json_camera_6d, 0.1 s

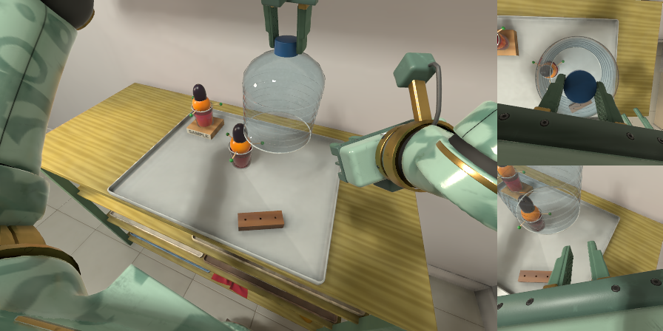R 165 -33 339, -3 -17 99, 94 -33 -2, 24. L 69 -221 358, 19 43 88, 82 43 -38, 44. Base. Head 26 48. Camera 491, 0 -67 -74
{"right": {"position": [0.165, -0.033, 0.339], "rotation": [-0.326, -0.930, -0.168, 0.945, -0.327, -0.022], "gripper": 0.024}, "left": {"position": [0.069, -0.221, 0.358], "rotation": [0.545, -0.792, 0.275, 0.817, 0.429, -0.385], "gripper": 0.044}, "base": [0.000, 0.000, 0.000], "head": [0.456, 0.835]}

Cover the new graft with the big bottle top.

{"right": {"position": [0.164, -0.033, 0.339], "rotation": [-0.326, -0.930, -0.167, 0.945, -0.327, -0.022], "gripper": 0.024}, "left": {"position": [0.023, -0.239, 0.375], "rotation": [0.472, -0.825, 0.311, 0.869, 0.374, -0.325], "gripper": 0.041}, "base": [0.000, 0.000, 0.000], "head": [0.456, 0.834]}
